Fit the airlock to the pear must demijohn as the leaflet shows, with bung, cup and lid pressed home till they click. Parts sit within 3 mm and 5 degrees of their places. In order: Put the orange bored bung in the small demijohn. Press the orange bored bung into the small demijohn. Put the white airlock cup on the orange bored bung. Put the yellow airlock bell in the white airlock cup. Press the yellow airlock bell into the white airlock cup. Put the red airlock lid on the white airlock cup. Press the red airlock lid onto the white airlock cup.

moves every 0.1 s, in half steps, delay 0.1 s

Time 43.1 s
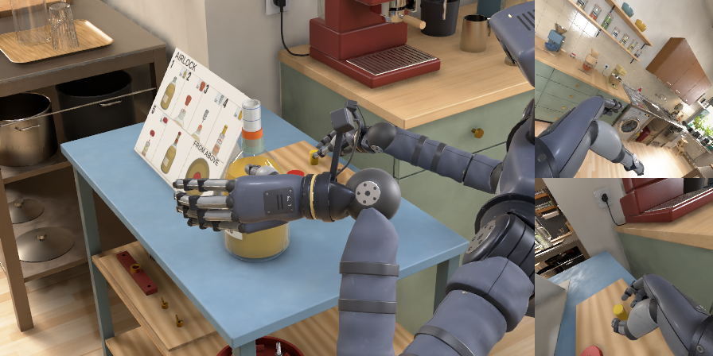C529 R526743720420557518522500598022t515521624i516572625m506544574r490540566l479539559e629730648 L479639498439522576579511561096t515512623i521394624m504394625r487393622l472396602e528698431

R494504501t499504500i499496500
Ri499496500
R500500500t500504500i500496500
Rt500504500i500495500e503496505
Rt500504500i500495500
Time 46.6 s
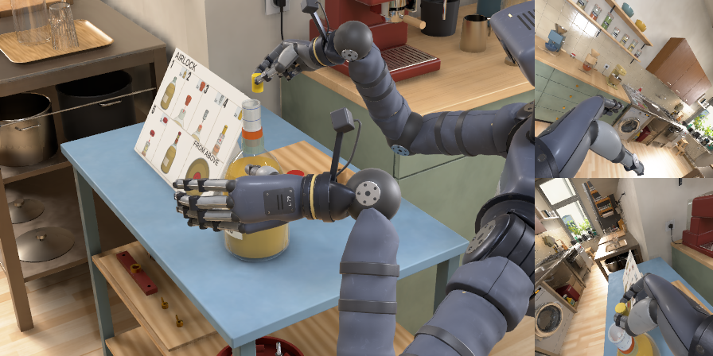C529 R491657636418557491489500599009t515530624i515562625m507545562r490542556l478542551e569696645 L479639498438522576579510561096t515512623i521394624m504394625r487393622l472396602e528698431

R491506479
hold
hold
hold
R500506500501500496500
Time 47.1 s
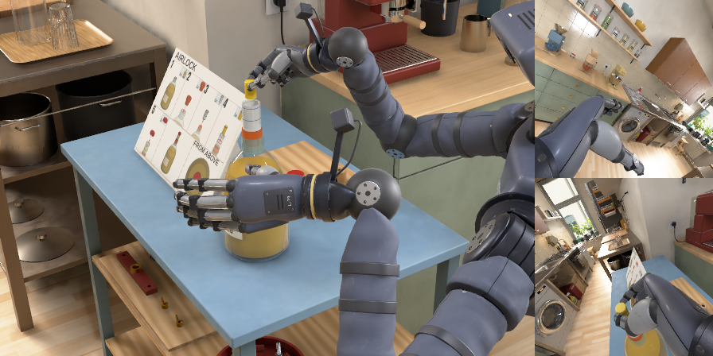C529 R489658631418557490488500599009t515530624i515562625m507545562r490542556l478542551e566696642 L479639498439522576579511561096t515512623i521394624m504394625r487393622l472396602e528698431

R500514500501500494500
R500516500
R500518500
R500516500
R500516500
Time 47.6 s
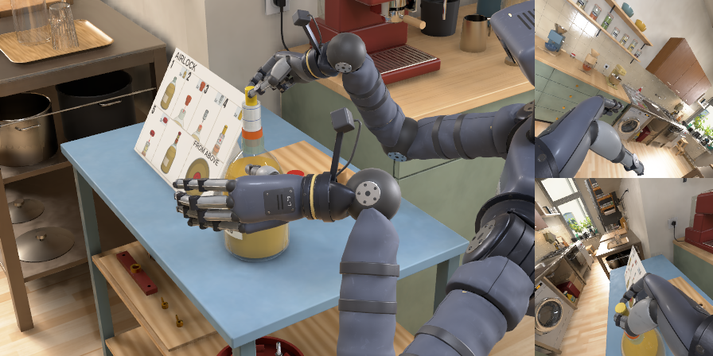C529 R488662630420559490487499599009t515530624i515562625m507545562r490542556l478542551e567698642 L479639498439522576579511561096t515512623i521394624m504394625r487393622l472396602e528698431

R500516500
R500516500
hold
R501502502
hold
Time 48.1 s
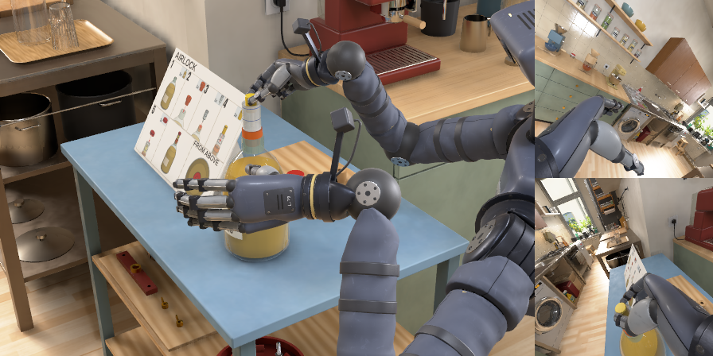C529 R488665630420559490487499599009t515530624i515562625m507545562r490542556l478542551e568701642 L479639498439522576579511561096t515512623i521394624m504394625r487393622l472396602e528698431

R500500500
Rt501507498i501492497
R500502500t500502499i500497499
Rt500499500i500501500
R500502500t500498500i500502500
R500502500t500497500i500504500
